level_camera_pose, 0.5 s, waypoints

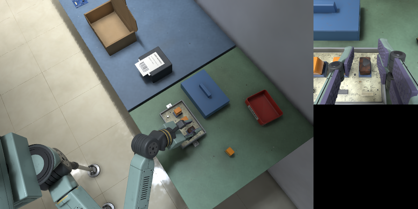R 68 893 248, 66 63 41, 53 0 -85, 36. Base. Camera 992, -7 93 36, 100 8 0
R517723312566563541553500415036 B500500500

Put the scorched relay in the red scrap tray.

R517735312
